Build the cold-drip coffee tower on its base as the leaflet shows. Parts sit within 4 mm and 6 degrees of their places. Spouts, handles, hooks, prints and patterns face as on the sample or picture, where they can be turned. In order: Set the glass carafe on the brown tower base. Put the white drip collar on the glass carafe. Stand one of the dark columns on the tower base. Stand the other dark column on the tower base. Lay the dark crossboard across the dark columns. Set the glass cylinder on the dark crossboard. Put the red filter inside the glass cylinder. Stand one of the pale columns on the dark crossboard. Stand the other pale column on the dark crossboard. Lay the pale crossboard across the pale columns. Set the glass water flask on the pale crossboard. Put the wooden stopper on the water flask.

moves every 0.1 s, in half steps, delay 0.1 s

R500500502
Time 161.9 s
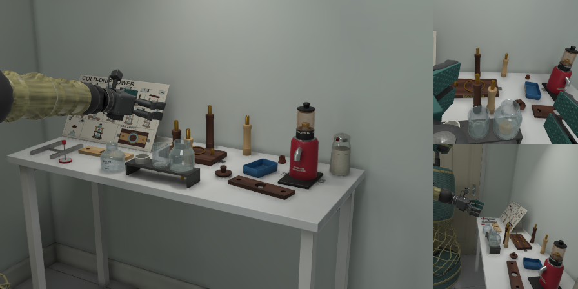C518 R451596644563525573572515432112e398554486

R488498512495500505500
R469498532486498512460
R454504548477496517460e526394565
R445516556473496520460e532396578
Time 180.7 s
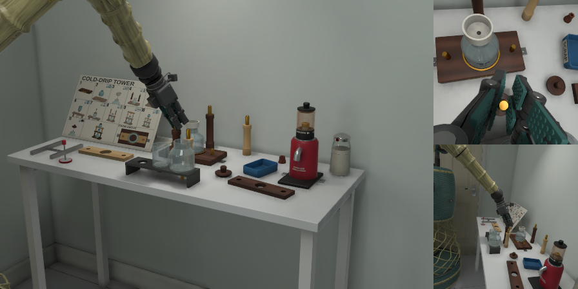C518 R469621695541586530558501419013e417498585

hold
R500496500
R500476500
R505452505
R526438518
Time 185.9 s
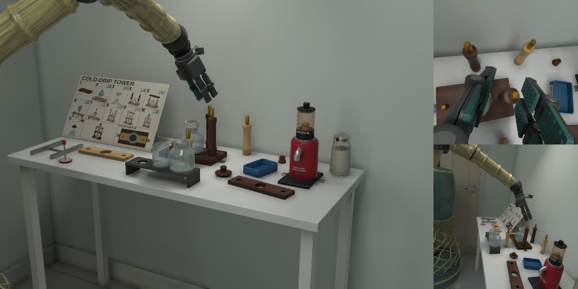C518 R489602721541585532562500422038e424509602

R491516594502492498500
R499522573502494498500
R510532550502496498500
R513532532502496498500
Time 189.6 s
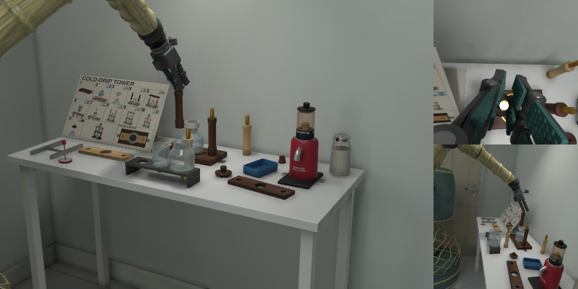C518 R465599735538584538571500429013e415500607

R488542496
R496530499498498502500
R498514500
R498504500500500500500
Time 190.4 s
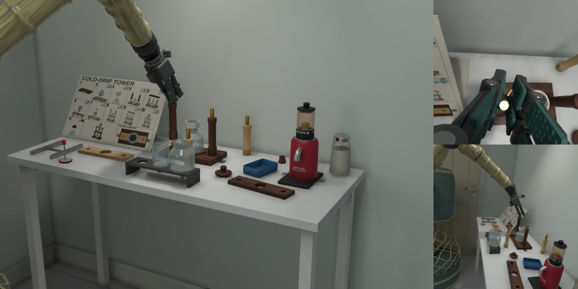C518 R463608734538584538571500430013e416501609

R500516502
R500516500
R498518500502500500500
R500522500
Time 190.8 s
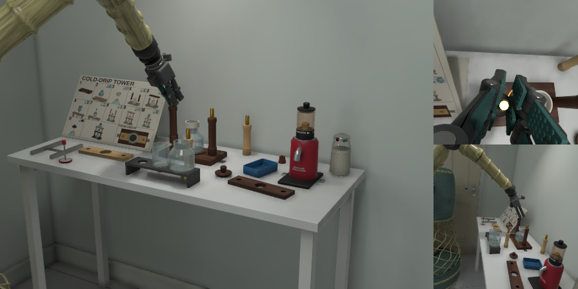C518 R463612734537584538571500430013e417503610

R500526500
R500528502
R500528502
R500528500
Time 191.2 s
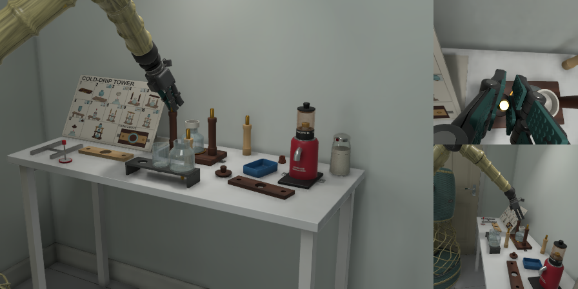C518 R463616734537584539571500430013e418504612

R500538500
R502546500
R502548500498500502500
hold
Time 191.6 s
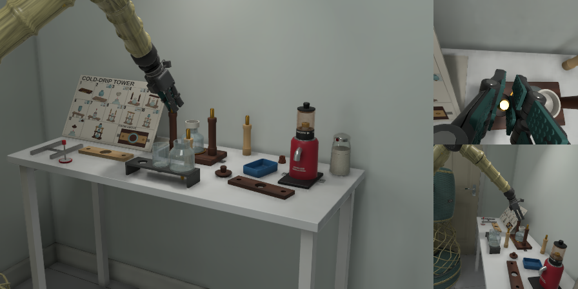C518 R463616734538583540571501430013e418504613

hold
R502532500
R502518500
R502508500
R500500500e497496504
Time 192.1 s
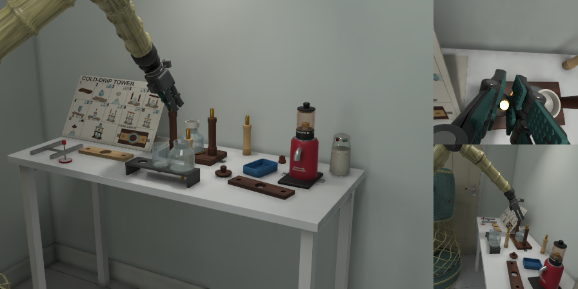C518 R463616734538584539571500430013e418504612

hold
R500500502500500500510
R500500500500500500506
R500500500
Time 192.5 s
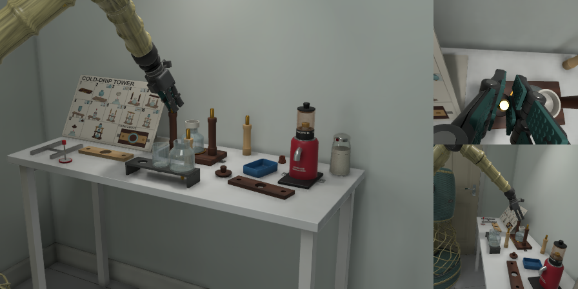C518 R463616734538584539571501430023e417504613

hold
hold
hold
R491480491
R481458479498498500540
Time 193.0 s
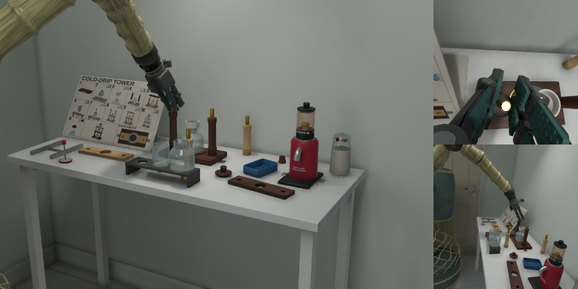C518 R462616734537584539571500430019e417502611

R479440466496490499540
R484444457492480501540
R512470447490472500540
R538498439488468500526
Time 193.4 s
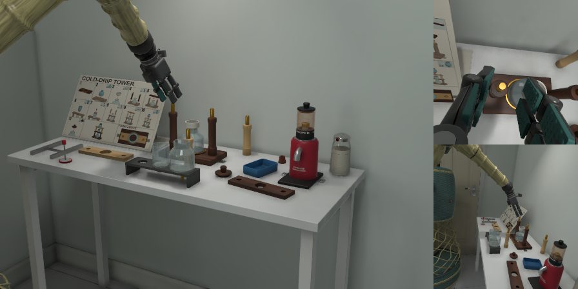C518 R459604726534586539578497438059e418501596

R550514437486468500500
R552518439486468500500
R550518441486466500500
R552518441488466500500
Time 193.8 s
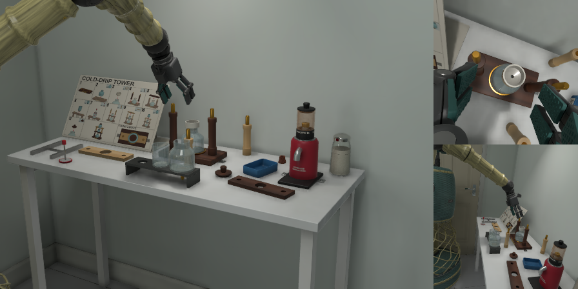C518 R470607712525589537591491460081e428513580

R554518442488468500500
R552518441486468500500
R550518441486468500500
R552518441488466498500
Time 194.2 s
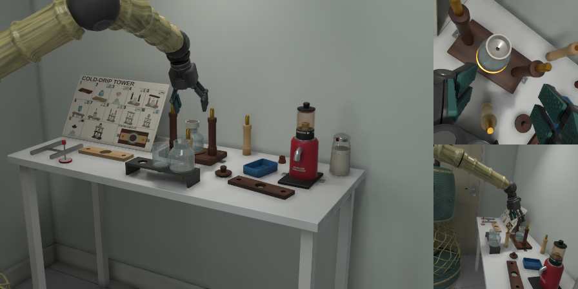C518 R482611699516593534598489485081e433525570

R552518441488466498500
R552518441486468500500
R552516441486468500500
R550518441486468498500
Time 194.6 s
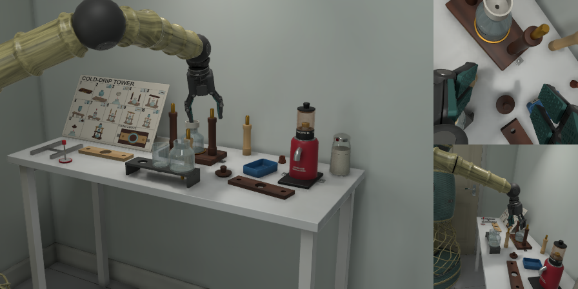C518 R494615685508596527599488512081e436533564

R550516441486468498500
R552518441486468498500
R551522443486468498500
R549530445486468498500
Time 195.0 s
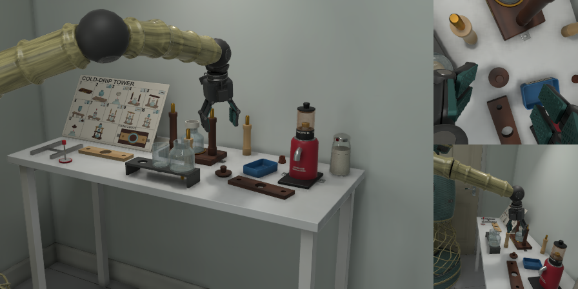C518 R506619672503598519592489538081e438540563

R544538448486468498500
R540550454486468500500
R532560462486468500500
R525568471486468498500
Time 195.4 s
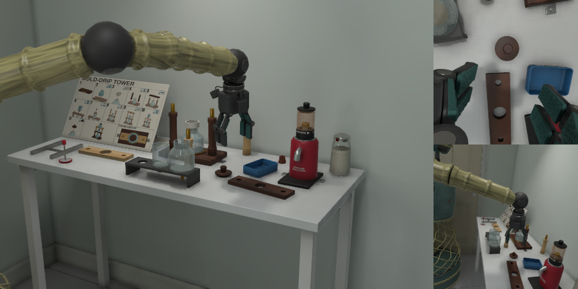C518 R515629661500600510580494560081e441547565

R515566482488470498500
R507558491490476498500
R505544497492482499500
R500528500496488499500
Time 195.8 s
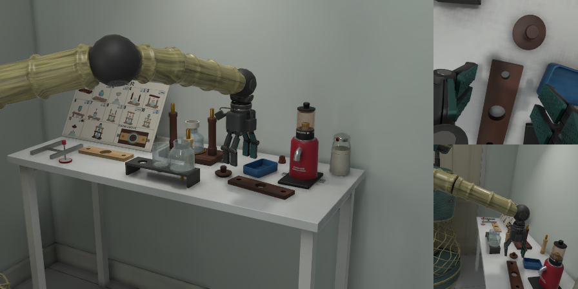C518 R519643657499600501565499576081e443553569

R498514502498494498500
hold
hold
hold
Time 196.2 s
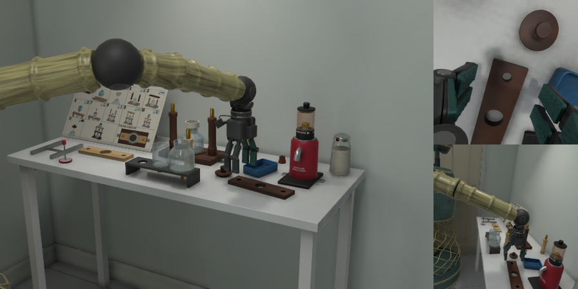C518 R519646657500600500562500579081e443554569

hold
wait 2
R498498502
hold
hold
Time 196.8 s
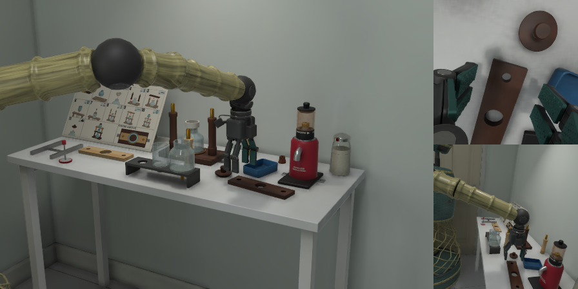C518 R518646657500600500562500579081e443554569

R500498500
R500508500
R500528500
R500542500e504512511
R500542500e504512511
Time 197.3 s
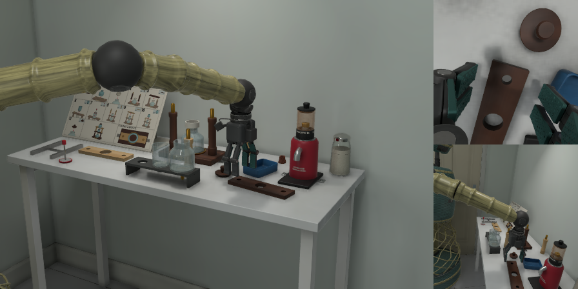C518 R519651657500600500562500579081e444555570

R500534500500500500500e505518507
R498526500
R500514500
R500504500
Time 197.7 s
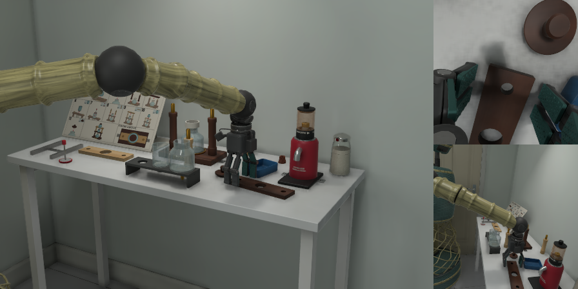C518 R519657657500600500562500579081e444558571

hold
hold
hold
R498500500500500500460
R498500502500500500460
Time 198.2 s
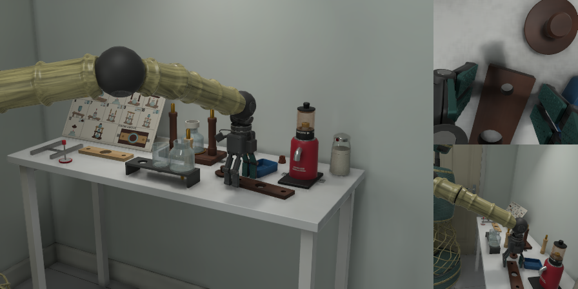C518 R519657657500600500562500579081e444558571

R500498502500500500460
R500498500500500500460
R500500500500500500490
R500498500500500500490
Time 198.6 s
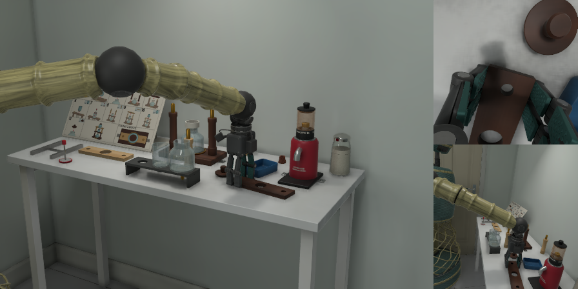C518 R519657657500600500562500579056e444558571

R498486502500500500490
R498464502
R495438503500498500500
R491414507498496500500
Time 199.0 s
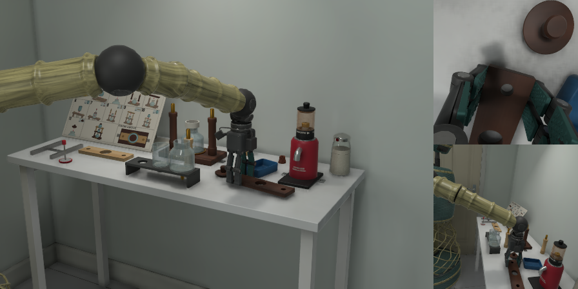C518 R519652657500600501562500579056e444555570

R483404516498496500500
R472400524500496500500
R458408534500496500500
R449418545500496500500
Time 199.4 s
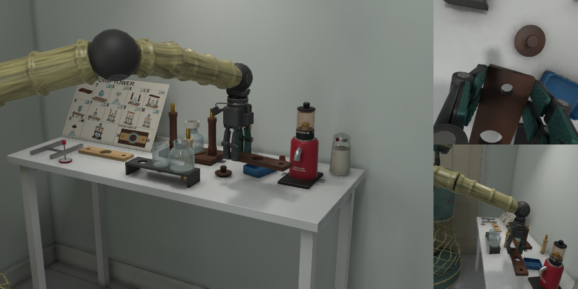C518 R514631661500600501559499581056e441544569

R439432555498496502500
R432446560498496502500
R425458563500496500500
R423466567500496500500
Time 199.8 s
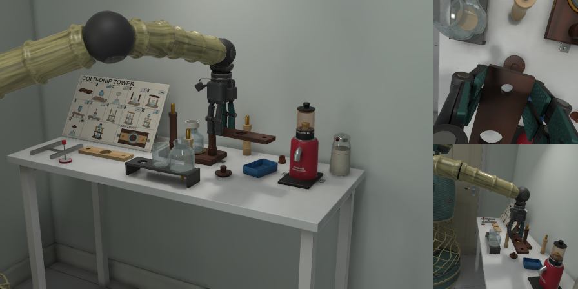C518 R500617673500600500557500582056e438536573

R422468569500496500500
R421470569500496500500
R421470567500496500500e488466539
R423470567500494500500
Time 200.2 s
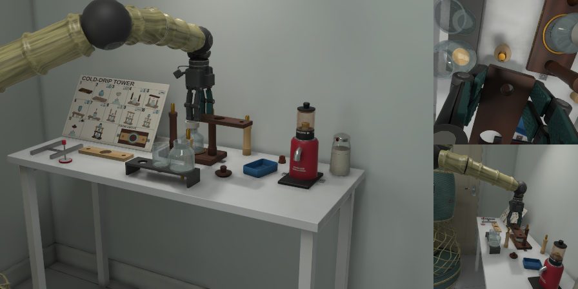C518 R482611688500600500554500584056e436529580

R421470569
R422470569500496502500
R425472565500496500500
R429476564500496500500
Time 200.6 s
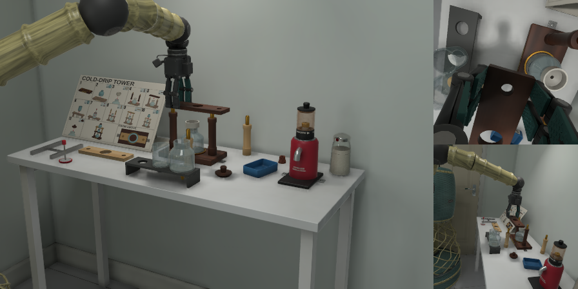C518 R465604703500600500551500586056e433523590

R444486562500496500500
R469506558
R491518547502498500500
R503520531
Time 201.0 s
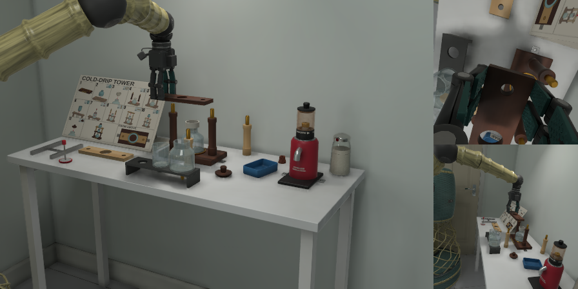C518 R455603716500600499549501587056e432523601

R504512515500498500500
hold
R500500502
hold
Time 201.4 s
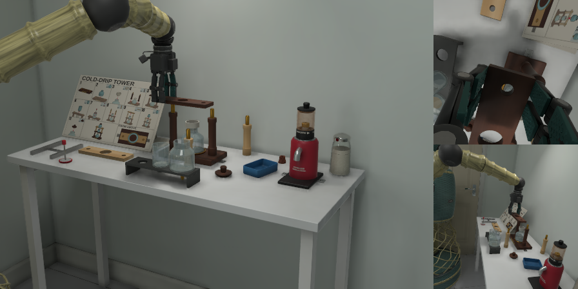C518 R455606719500600500548500588056e432524604

hold
hold
R511500520
R524504540
R528508553
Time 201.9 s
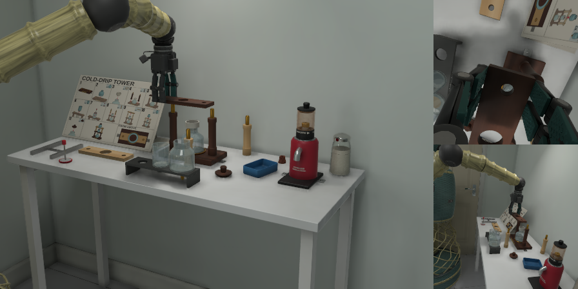C518 R457606722499600500548500588056e432526608

R529508551
R519512533
R510516516502502498500
R503518507
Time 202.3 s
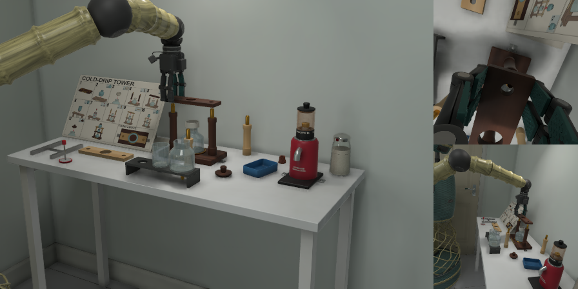C518 R462609731499600500549501587056e432530617

R502518502
R500522500
R498526500
R500532498
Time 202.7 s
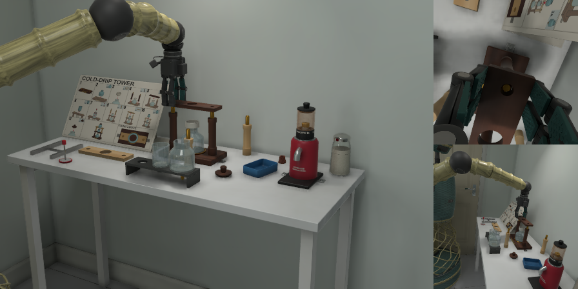C518 R462613732500600500549500587056e433532617

R500536500e503510505
R500536500e501508504
R498536500
R500534500
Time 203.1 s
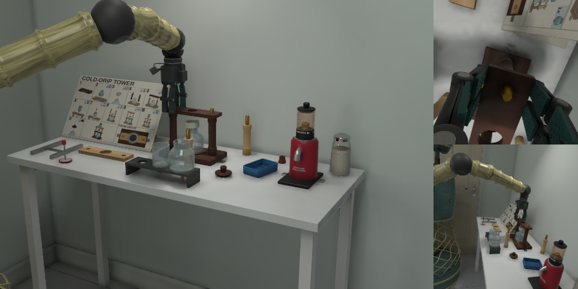C518 R462619732500600501549500587057e433534618

R500540500
R500542500
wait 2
R500530500
R500516500
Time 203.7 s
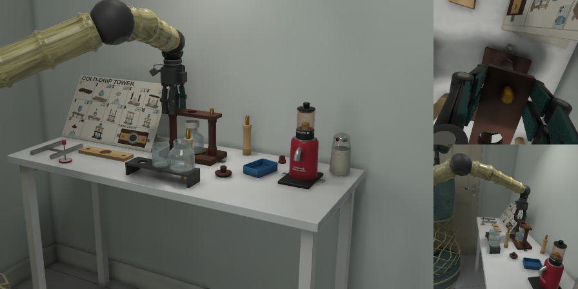C518 R462619732500600501549499587056e434535618

R500506500
R500500498498500500525
hold
R500498500
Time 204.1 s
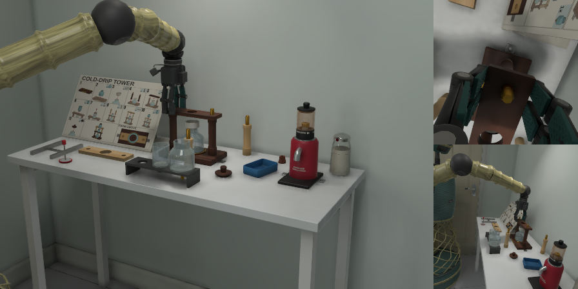C518 R463619732500600500549500587072e433534618

hold
hold
hold
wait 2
R498476500
